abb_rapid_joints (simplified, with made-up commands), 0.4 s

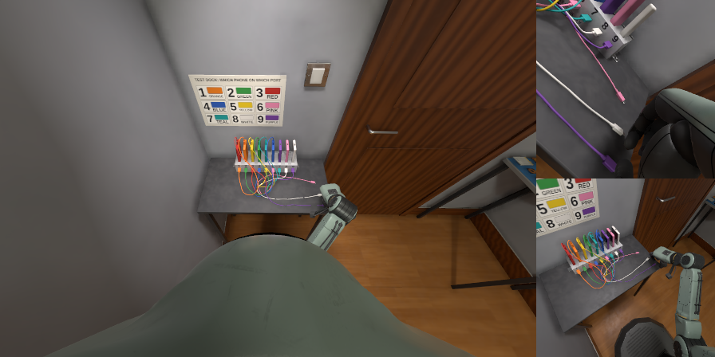R joints 40 2 115 18 -78 -44, 504 -266 813, 7 -23 -97, 100 5 7, 6, tips 22 38 129, 24 74 131, 8 52 89, -13 49 79. Torso joints 604. Base. Camera 102 2 1573, 58 1 -82, 2 -100 0
MoveAbsJ [39.9,1.8,115.0,18.2,-78.0,-44.3], v10, fine, tool0;
g_MoveTo 5.9;
Set_thumb [22.1,38.4,128.9];
Set_index [23.9,74.3,130.6];
Set_middle [7.6,52.5,89.0];
Set_ring [-13.4,48.7,79.4];
Set_torso [603.5];
Set_base [0.0,0.0,0.0];

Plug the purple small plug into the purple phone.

MoveAbsJ [44.6,6.4,107.4,27.6,-84.9,-40.7], v100, fine, tool0;
g_MoveTo 5.6;
Set_thumb [21.9,38.2,129.1];
Set_index [24.0,74.1,129.9];
Set_middle [7.5,52.6,89.2];
Set_ring [-13.4,48.7,79.5];
